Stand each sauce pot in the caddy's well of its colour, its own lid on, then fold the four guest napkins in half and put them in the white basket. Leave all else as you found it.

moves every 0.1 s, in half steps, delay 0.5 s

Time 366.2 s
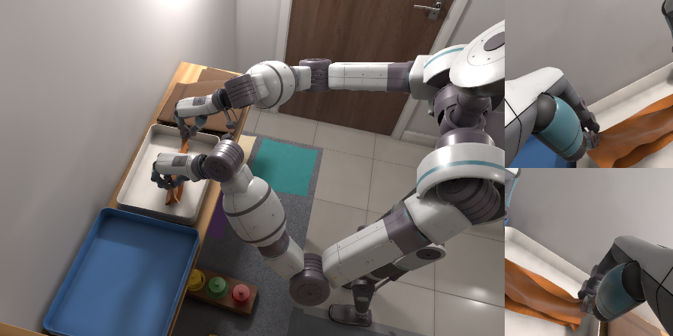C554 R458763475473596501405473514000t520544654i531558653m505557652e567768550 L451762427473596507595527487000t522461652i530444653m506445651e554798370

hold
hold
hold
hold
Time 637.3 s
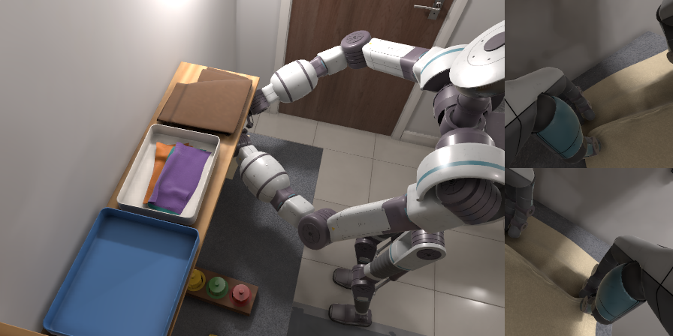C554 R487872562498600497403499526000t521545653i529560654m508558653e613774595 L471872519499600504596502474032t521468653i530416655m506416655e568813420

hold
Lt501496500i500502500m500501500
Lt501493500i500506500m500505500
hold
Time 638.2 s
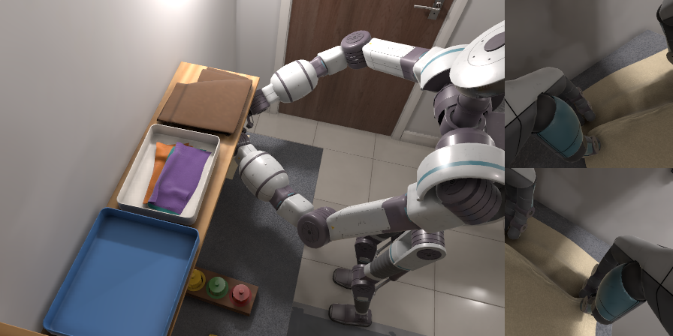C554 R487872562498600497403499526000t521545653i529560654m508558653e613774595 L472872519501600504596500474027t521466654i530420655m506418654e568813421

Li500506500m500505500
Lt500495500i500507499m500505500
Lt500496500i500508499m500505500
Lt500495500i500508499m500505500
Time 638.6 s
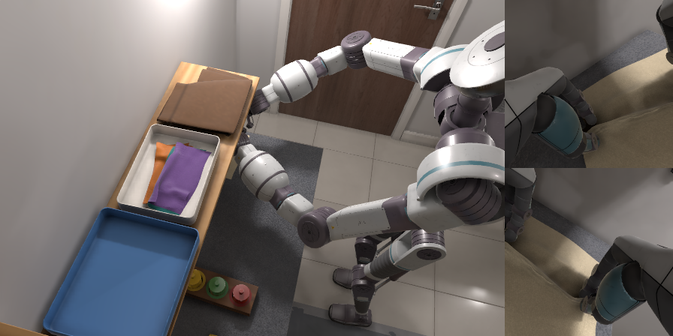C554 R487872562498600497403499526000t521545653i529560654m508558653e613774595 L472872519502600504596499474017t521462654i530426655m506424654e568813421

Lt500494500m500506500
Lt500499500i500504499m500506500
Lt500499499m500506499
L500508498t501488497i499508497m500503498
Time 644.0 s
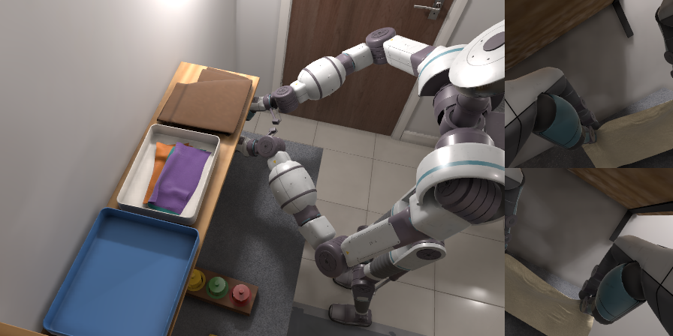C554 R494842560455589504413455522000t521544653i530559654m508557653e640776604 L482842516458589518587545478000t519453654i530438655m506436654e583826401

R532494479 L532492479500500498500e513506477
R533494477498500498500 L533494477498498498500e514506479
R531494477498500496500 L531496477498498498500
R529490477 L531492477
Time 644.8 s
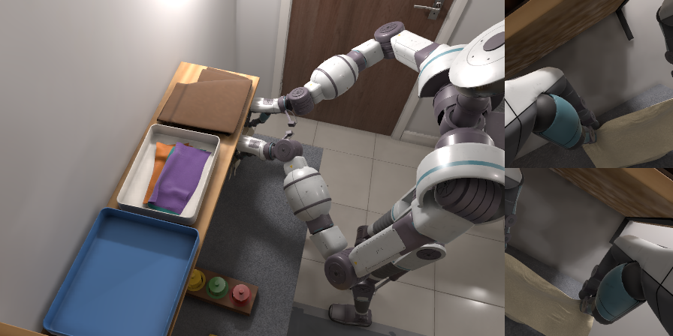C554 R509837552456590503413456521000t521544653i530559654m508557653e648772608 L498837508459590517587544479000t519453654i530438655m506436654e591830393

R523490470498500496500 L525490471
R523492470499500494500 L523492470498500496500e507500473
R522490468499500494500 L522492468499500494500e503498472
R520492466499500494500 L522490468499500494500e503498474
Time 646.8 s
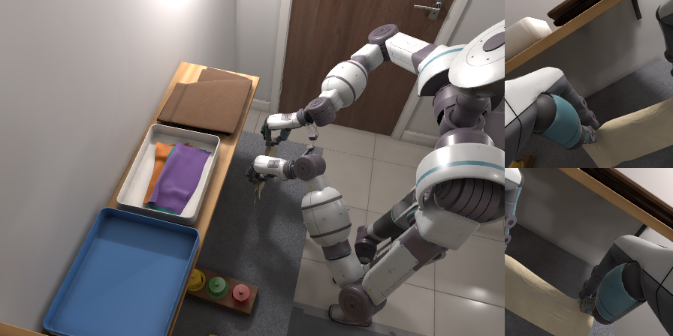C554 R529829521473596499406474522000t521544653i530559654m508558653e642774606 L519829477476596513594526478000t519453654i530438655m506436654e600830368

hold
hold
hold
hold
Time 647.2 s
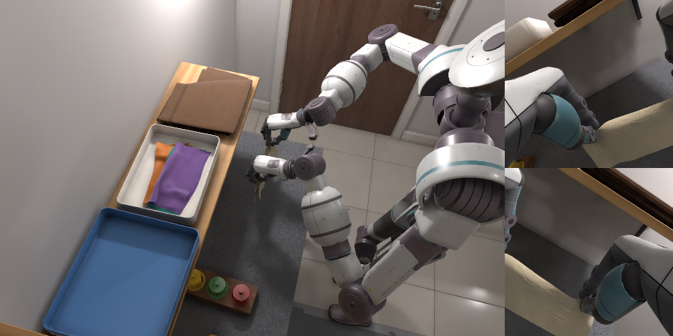C554 R529829521474596499406474522000t521544653i530559654m508558653e642774606 L519829477476596513594526478000t519453654i530438655m506436654e600830368

hold
R499500494 L499500494
R497500488 L497498488
R495498475 L496498477e499492476
R494496465 L493496467500500498500e497488468
R491494457500500498500 L491494457e500486460
R489492453 L489492451
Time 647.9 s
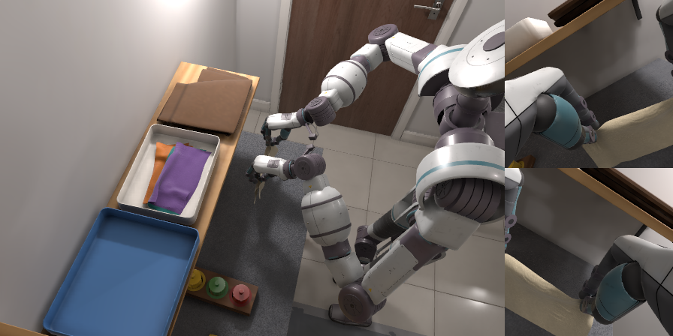C554 R529829521473596499406474522000t521544653i530559654m508558653e642774606 L519829477476596513594526478000t519453654i530438655m506436654e600830368

R489488451 L489492449
R491486451 L491488451500500498500
R491486451e457520473 L491486453
R489486451500500498500 L489484453
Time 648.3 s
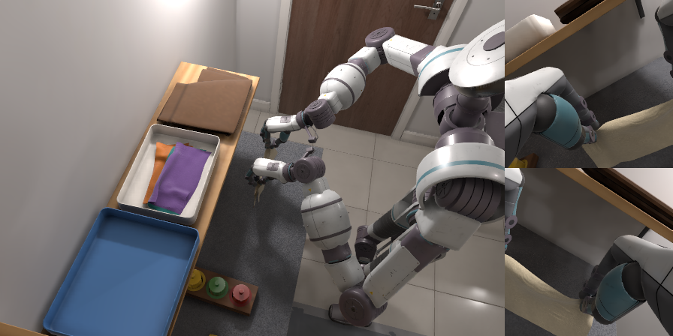C554 R529828517473596499406474522000t521544653i530559654m508558653e639777604 L518828473477596513594526478000t519453654i530438655m506436654e599828364

R489484453 L489486453
R489482453 L487482452e497476455
R489482453 L489482453
R489478455 L489478453
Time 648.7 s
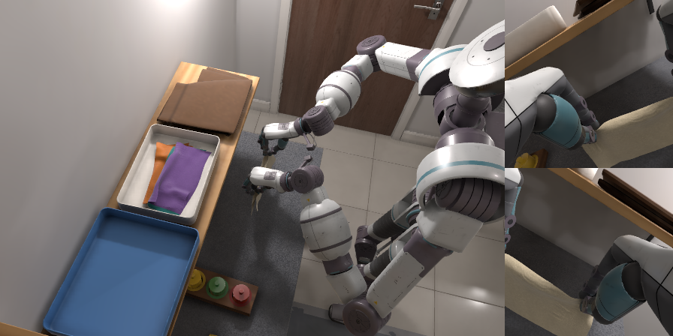C554 R526826506474597499406475522000t520544653i530559654m508558653e630782598 L516826462477597513594525478000t519453654i530438655m506436654e600825354

R491474457 L491476457
R490472459e459504471 L490474459
R490472461e459500471 L490472459
R490468463e459500471 L490468461
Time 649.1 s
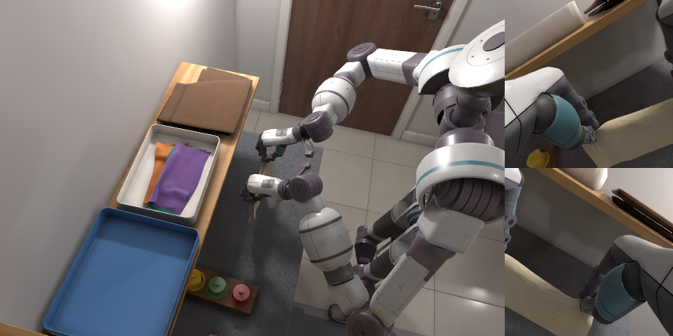C554 R524823496475597499405476522000t520544653i530559654m508558653e621786591 L514823452478597513594525478000t519453654i530438655m506436654e601821345

R492464465 L492464465
R493460469 L493460471
R493454475 L493454475
R492454479 L492454479
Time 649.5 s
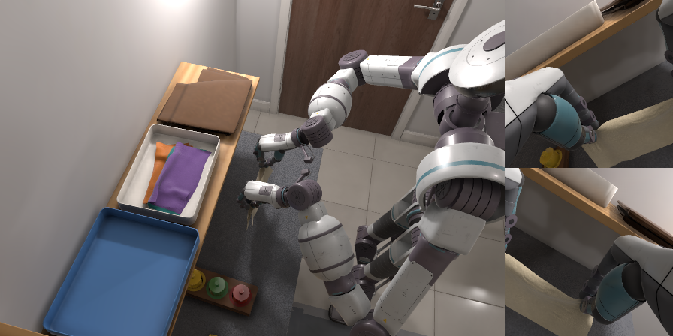C554 R522817487475597499405476522000t520544653i530559654m508558653e612789584 L512818443478597513594525478000t519453654i530438655m506436654e600816337

R494454481e465486484 L494452481
R494454483e465482484 L494452483498500498500
R492452483e466482482 L492452483
R492450483e466484482 L492452485500500500500
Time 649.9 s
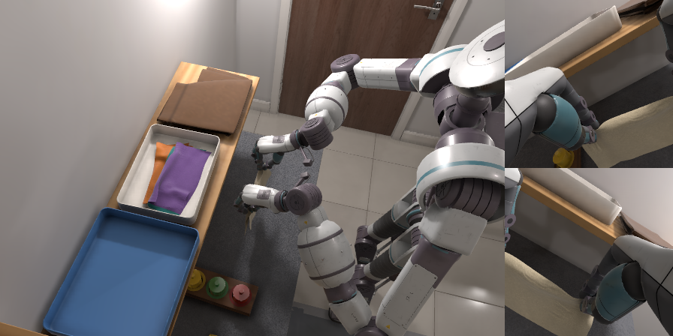C554 R520810479475597499405476522000t520544653i530559654m508558653e604789578 L510810435478597513594525478000t519453654i530438655m506436654e599811331

R492452485500500500500e468484482 L492452485
R490452485500500502500e468484482 L489452487500500502500
R487452487e469480485 L489450487
R487452489502500504500 L489452487502500504500
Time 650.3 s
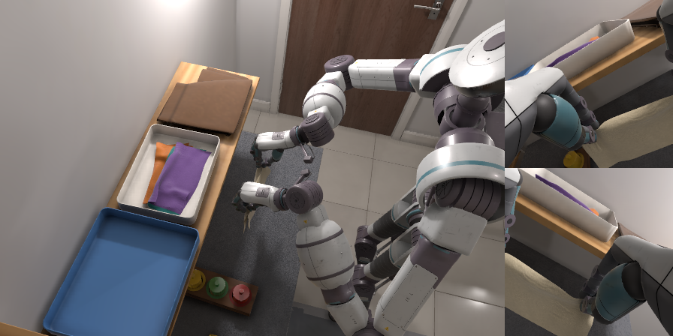C554 R519800475475597499405476522000t520544653i530559654m508558653e596786574 L509800431478597513594524478000t519453654i530438655m506436654e594807328

R487450489 L487450489
R489454487502500504500 L487454487502500502500
R487452489 L485454486502498504500
R485452488500500504500e471474485 L485454488
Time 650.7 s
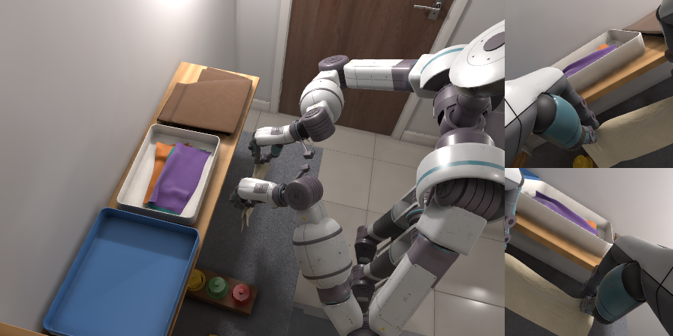C554 R517789471474597499406475522000t520544653i530559654m508558653e589783570 L507789428477597512594525478000t519453654i530438655m506436654e589802327

R483452488500500504500 L485452490500500504500
R483454488502500504500 L483452490
R483454490 L483454490502500504500
R481456490502500504500 L481454490
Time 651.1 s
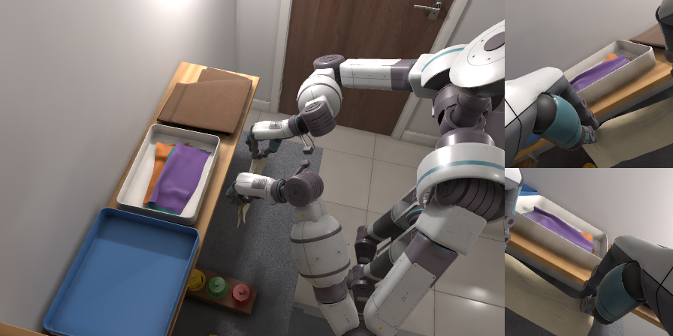C554 R514779469472596500406473522000t520544653i530559654m508558653e583779566 L504779425475596513594527478000t519453654i530438655m506436654e584798326

R477456489 L475456489502500504500
R471460491500500504500e477470487 L471460489502500504500
R465464492500500504500 L467466492502500504500
R462470496502500504500 L462470496
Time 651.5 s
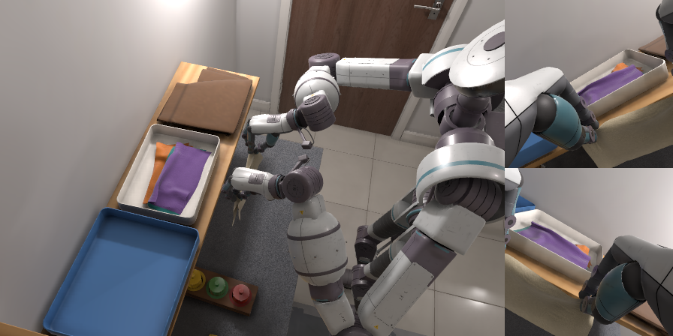C554 R511769466469595500407470522000t520544653i530559654m508558653e577773563 L501769423473595513593530478000t519453654i530438655m506436654e579794327

R462478498502500504500 L462478498500500504500
R464482498 L464482498
R474488499 L474488499
R486492498 L484492498
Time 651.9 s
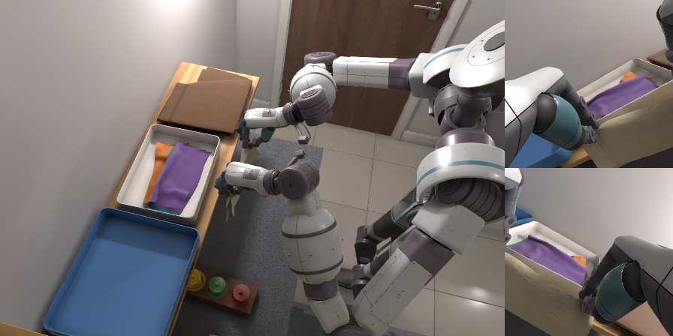C554 R506760464467594501408468521000t520544653i530559654m508558653e572768559 L495760421470594514592533479000t519453654i530438655m506436654e574790327

R496496500
R500498500500500502500 L500500500502500502500
hold
hold
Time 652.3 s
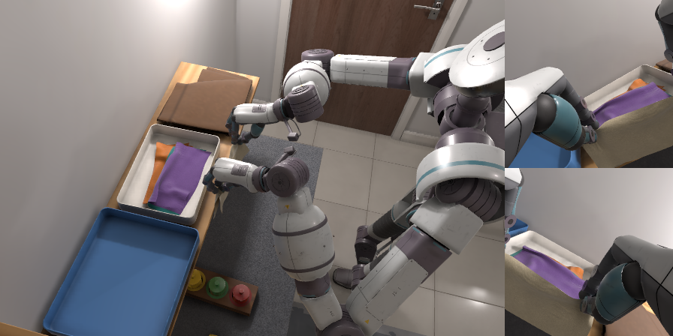C554 R497754464465594502408466521000t520544653i530559654m508558653e569764557 L487754420468594514591535479000t519453654i530438655m506436654e569788329

hold
hold
R498500500
R498500500 L498498500
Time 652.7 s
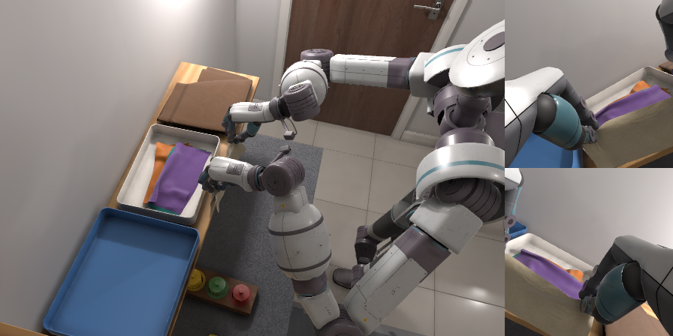C554 R496753463465594502409465521000t520544653i530559654m508558653e568763556 L485753420467593515591535479000t519453654i530438655m506436654e568787330

hold
hold
hold
hold
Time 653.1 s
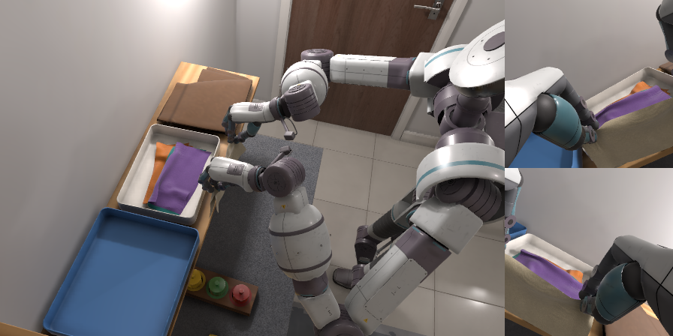C554 R495753463465593502409465521000t520544653i530559654m508558653e568763556 L485753420467593515591536479000t519453654i530438655m506436654e568787330

hold
hold
R496500502 L496500502
R490502503 L492502503
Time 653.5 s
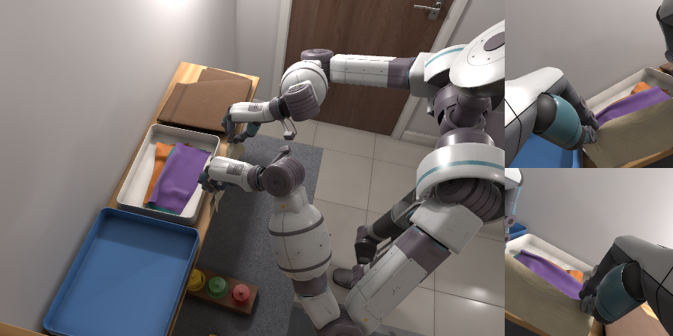C554 R495753463465593502409465521000t520544653i530559654m508558653e568763556 L485753420467593515591536479000t519453654i530438655m506436654e568787330

R481502504 L483502504
R475504505 L475504505
R469504507 L467504508
R465506508e500494504 L465506508
R463508510e499494506 L465508508500500500500
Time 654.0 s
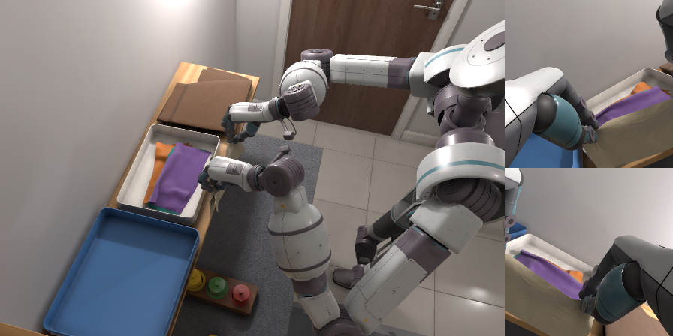C554 R495753464464593502409465521000t520544653i530559654m508558653e568763556 L485753420467593515591536479000t519453654i530438655m506436654e568787330

R465508510e502498504 L465510508
R465512508e502502500 L465510510500500500500
R465512508498500500500 L465510508
R467516508 L465514508500500500500
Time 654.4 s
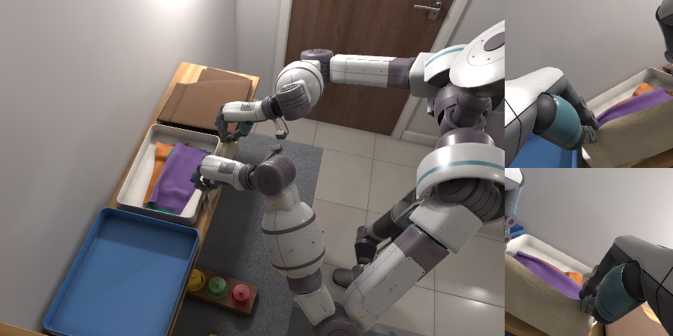C554 R489754465465594502409465521000t520544653i530559654m508558653e568763556 L479754421467593515591535479000t519453654i530438655m506436654e566787332

R467518508 L467518508498500498500
R465516506500500498500 L467516508
R467516508 L467516508500500498500
R467516508498500498500 L467518508500500498500
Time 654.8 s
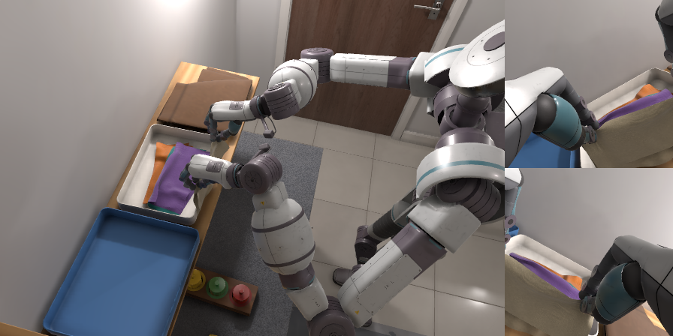C554 R481756467465594502409465521000t520544653i530559654m508558653e568762557 L471756423468593515591535479000t519453654i530438655m506436654e563787336

R467518508498500498500 L467520508500500498500
R467518508498500498500e498498498 L467520508498500498500
R469520509498500498500e498496500 L467518507498500498500
R469520509498500498500 L467518507500500496500
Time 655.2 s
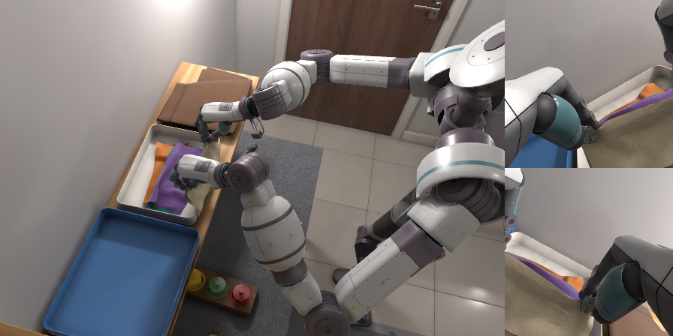C554 R474760468467594501408467521000t520544653i530559654m508558653e568763556 L464760425469594514592533478000t519453654i530438655m506436654e561787339

R469520507498500496500 L469520509500500496500
R467518507498500496500 L469520509498500496500
R467516508498500496500 L467518507
R467518508 L467516507498500496500
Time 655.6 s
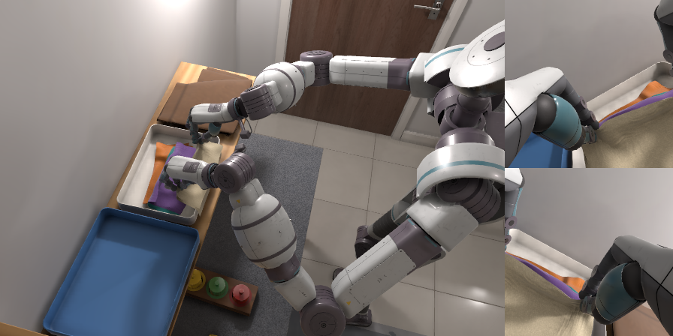C554 R467764470469595500407469522000t520544653i530559654m508558653e567764554 L457764426472595514593531478000t519453654i530438655m506436654e558787343

R467518508498500498500 L467516508
R469514509500500496500 L469514509498498496500
R473512507500500496500 L473514507
R482508502 L481506504500500498500
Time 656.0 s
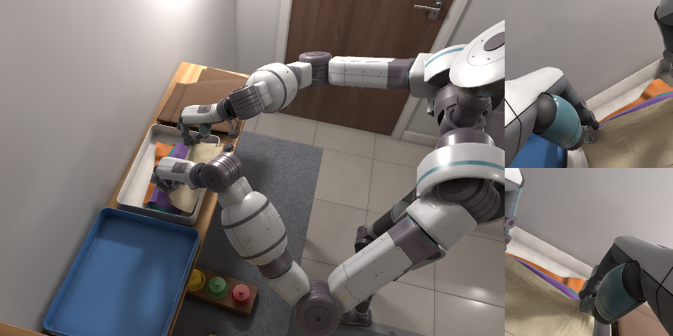C554 R460768472472596500406473522000t520544653i530559654m508558653e566764553 L450768428475596513594528478000t519453654i530438655m506436654e555787347

R490506501 L490506503
hold
hold
hold
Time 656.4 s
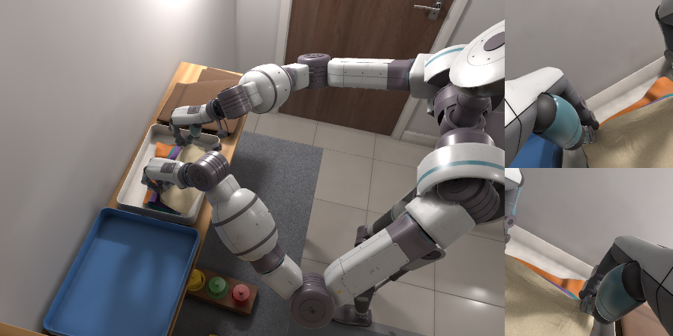C554 R453772473475597499405476522000t520544653i530559654m508558653e565764550 L443772430478597512595524478000t519453654i530438655m506436654e552786351

hold
R500498500 L500498498
R502496500 L502496498
R506490499498500498500 L506490499
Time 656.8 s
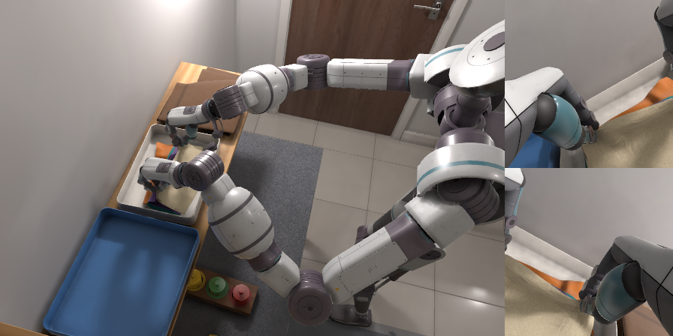C554 R451773474476597499405476522000t520544653i530559654m508558653e564763549 L441773430479597513595524478000t519453654i530438655m506436654e551785353

R508488497 L508486499e497490492
R510484497e497488506 L510482497498500498500
R512484497 L512482497
R514482498500500498500 L514484498500500498500
R515484496 L514484498500500498500
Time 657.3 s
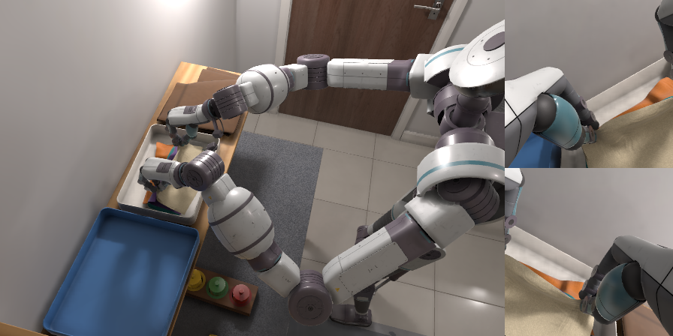C554 R451772474475597499405476522000t520544653i530559654m508558653e564763549 L441772430479597512595524478000t519453654i530438655m506436654e551785353

R515482496500500496500 L515484496500500498500
R517484496 L517484494500500496500
R517484496498500498500 L517486494
R517488496498500496500 L517486496498500496500
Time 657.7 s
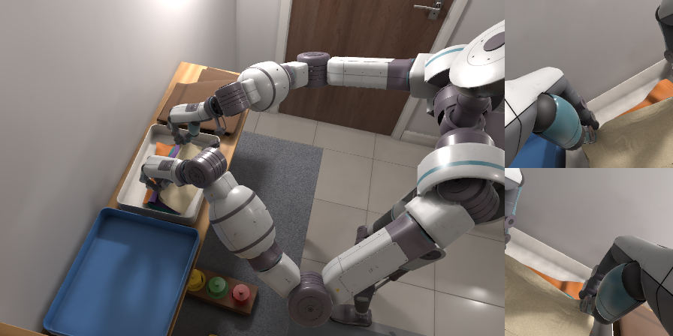C554 R454769473476597498405477522000t520544653i530559654m508558653e564761550 L444769429479597512595523478000t519453654i530438655m506436654e550783352

R519488496 L518488498
R519486496500500496500 L518488498498500498500
R519490496 L519490496498500496500
R519488494498500498500 L519488494
